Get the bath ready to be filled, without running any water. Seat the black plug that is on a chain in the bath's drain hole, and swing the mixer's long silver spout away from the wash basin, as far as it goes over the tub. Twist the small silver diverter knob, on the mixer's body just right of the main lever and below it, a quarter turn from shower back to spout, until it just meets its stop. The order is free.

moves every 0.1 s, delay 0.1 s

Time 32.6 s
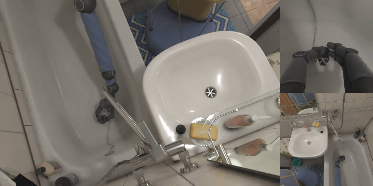C578 R437909291469564430406468512006t500485676i515510677m485517679e429788436

R500514505
R500509501
R500506500
R501505500
R501506500
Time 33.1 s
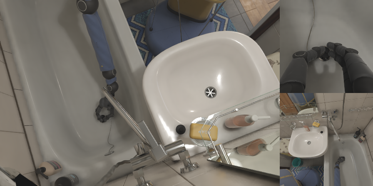C578 R437915293469564430406468512006t500485676i515510677m485517679e431790436

R500507500
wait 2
Rt500503499i500499500m500493498
Rt500504499
Rt500503499m500494498
R500500501t500501500m500498500
R500499500t500499500i500502500m500501500
R500498500t500497500i500503500m500502500
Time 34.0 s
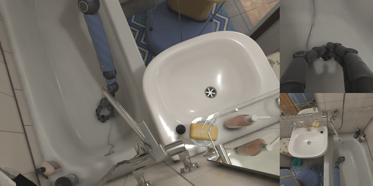C578 R437917293469564430406468512006t500486676i515509677m485518679e433792436

R500497500t500496500i500505500m500504500
R500494501t500495500i500505500m500505500
R500491500t500492501i500510501e495496500
R503486499i500509501m500502499e493494500
R508483497e494495500
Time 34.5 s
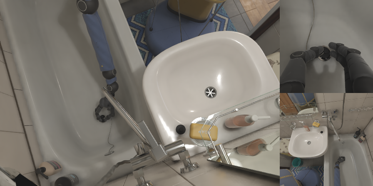C578 R437915293469564430406468512020t500478676i515518678m485523679e431791437

R513487495e500499498
R515495494e506503494
R511502496i500501500e509505494
R504506499e508504496
R501509500
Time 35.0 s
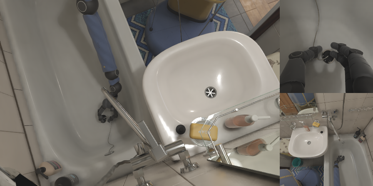C578 R442912291469564430406468512025t500476677i515523678m485523678e431790435

R501510500
R500512501m500499500
R500515501m500498501
R500515501
Rm500496502
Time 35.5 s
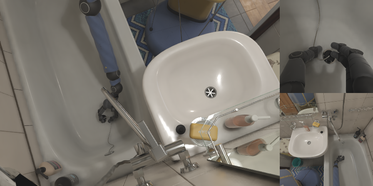C578 R443914291467563430407466513026t500476677i515523678m485526676e434792434

Rm500495503
hold
R498511502t500494500i500506500m500500503
R498500502t500486500i500514500m500510503e495497503
R498486501t500483500i500517500m500516503e486491507
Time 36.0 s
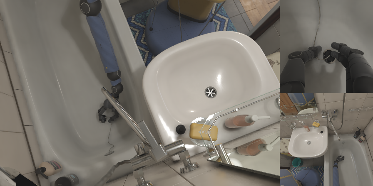C578 R443914291467563430407465513028t500475677i515524678m485526677e435792434

R497466497t500488500i500512500m500519502e478485509
R499448492m500510500e475480509
R500450491m500502499e479481506
R501462493m500498499e486487503
R500479495m500498499e493493501
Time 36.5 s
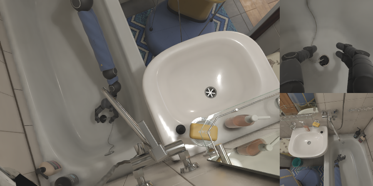C578 R442896288469564430406468512060t500458677i515540678m485542679e425785437

hold
R501499500
hold
hold
hold
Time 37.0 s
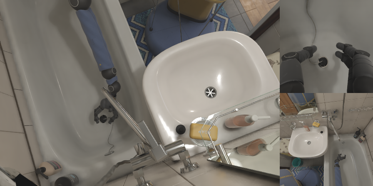C578 R442893288469564430406468512060t500458677i515540678m485541678e423783437

hold
hold
hold
hold
hold
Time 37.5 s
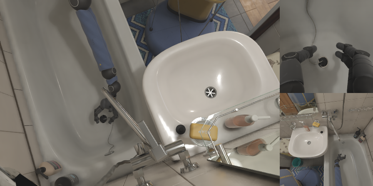C578 R442893288469564430406468512060t500458677i515540678m485541678e423783437

done
